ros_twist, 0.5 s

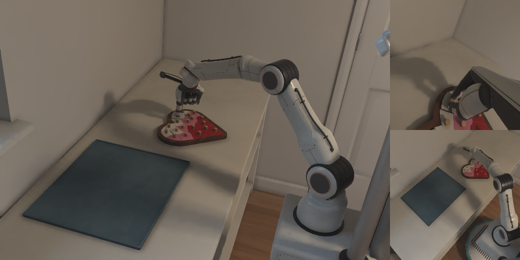R 719 -418 828, 17 2 -99, 14 -99 1, 0, tips 21 50 177, 23 81 178, 9 63 92, -14 60 82, -31 58 74. Base. Camera 159 1271 1775, 24 -83 -50, -95 -31 7

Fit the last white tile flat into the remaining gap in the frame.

twist: {linear: {x: 0.001, y: 0.001, z: -0.012}, angular: {x: -0.02, y: 0.18, z: 0.00}}
gripper: {position: 0.000}
thumb: {thumb_x: 0.000, thumb_y: 0.000, thumb_z: 0.000}
index: {index_x: 0.000, index_y: 0.000, index_z: 0.000}
middle: {middle_x: 0.000, middle_y: 0.000, middle_z: 0.000}
ring: {ring_x: 0.000, ring_y: 0.000, ring_z: 0.000}
little: {little_x: 0.000, little_y: 0.000, little_z: 0.000}
cmd_vel: {linear: {x: 0.000, y: 0.000}, angular: {z: 0.000}}
